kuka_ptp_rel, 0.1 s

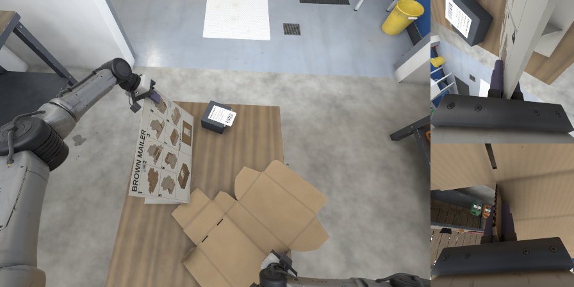R joints 7 45 -94 125 -13 -107 129, 116 -237 884, 29 -43 -85, 64 75 -16, 3. L joints 67 32 -84 48 111 -65 8, 659 264 1021, 3 -50 -86, -5 86 -50, 3. Torso joints 544. Base. Head 3 68. Camera 218 3 1669, 38 2 -93, 6 -100 0

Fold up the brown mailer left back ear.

R: PTP_REL {A1 0.31, A2 1.58, A3 0.28, A4 0.61, A5 0.31, A6 3.82, A7 0.33}
R: GRIP(0.0)
L: PTP_REL {A1 -0.03, A2 -0.23, A3 0.06, A4 -0.47, A5 0.03, A6 -0.08, A7 -0.26}
L: GRIP(0.0)
